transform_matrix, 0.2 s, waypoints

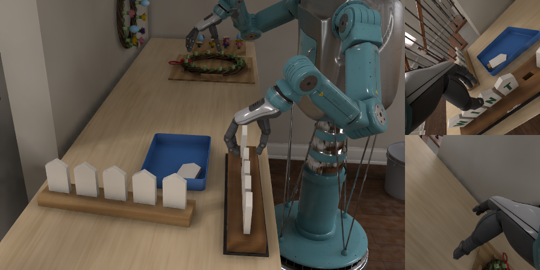R 479 -197 203, 0 0 -100, 100 0 0, 96, tips 15 -12 123, 21 106 124, 4 106 125. L 427 550 162, 0 1 -100, -99 13 0, 38, tips 15 -20 124, 24 -73 125, 6 -74 126. Base. Camera 611 1462 658, -7 -89 -45, -100 7 2
right matrix: 0.000 1.000 0.000 0.479 1.000 0.000 0.000 -0.197 0.000 0.000 -1.000 0.203; gripper: 0.096; thumb: 0.015 -0.012 0.123; index: 0.021 0.106 0.124; middle: 0.004 0.106 0.125
left matrix: -0.127 -0.992 -0.003 0.427 -0.992 0.127 0.005 0.550 -0.005 0.004 -1.000 0.162; gripper: 0.038; thumb: 0.015 -0.020 0.124; index: 0.024 -0.073 0.125; middle: 0.006 -0.074 0.126
base: 0.000 0.000 0.000

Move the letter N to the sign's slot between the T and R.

right matrix: -0.001 1.000 0.000 0.479 1.000 0.001 0.000 -0.197 0.000 0.000 -1.000 0.203
left matrix: -0.124 -0.992 0.003 0.427 -0.992 0.124 0.003 0.550 -0.003 -0.003 -1.000 0.127; gripper: 0.025; thumb: 0.015 -0.027 0.124; index: 0.024 -0.065 0.125; middle: 0.006 -0.066 0.126
